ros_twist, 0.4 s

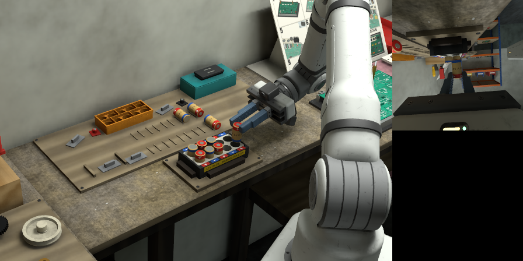R 383 -267 86, 34 90 -27, -93 36 -1, 21. Camera -92 792 848, 40 -72 -56, -86 -51 5

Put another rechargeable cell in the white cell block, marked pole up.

twist: {linear: {x: 0.001, y: 0.001, z: -0.008}, angular: {x: 0.00, y: 0.00, z: 0.00}}
gripper: {position: 0.011}
